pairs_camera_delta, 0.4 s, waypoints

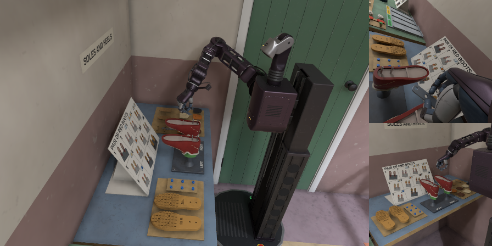R 5 -53 1268, 0 87 50, -77 32 -55, 5, tips 15 26 90, 15 50 92, 5 38 54, -8 35 48, -18 34 44. Base. Camera 1676, 6 -83 -56

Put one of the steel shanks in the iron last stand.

position x=+15 y=+49 z=-41 rotation rx=+1.1 ry=-21.3 rz=-15.3 grip=-5 thumb thumb_x=+1 thumb_y=+5 thumb_z=-2 index index_x=+0 index_y=-4 index_z=-2 middle middle_x=+0 middle_y=+0 middle_z=+0 ring ring_x=+0 ring_y=-1 ring_z=+1 little little_x=+0 little_y=+0 little_z=+1 | base forward=+0 left=+0 turn_left=+0.0
